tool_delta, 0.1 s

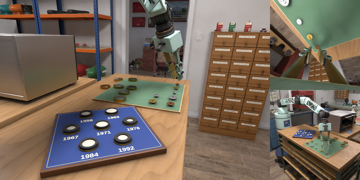R 238 214 930, 37 90 24, -57 1 82, 33. Base. Camera 1155, 1 31 95, 100 -2 0

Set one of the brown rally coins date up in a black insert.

R480510517495493493500 B500500500
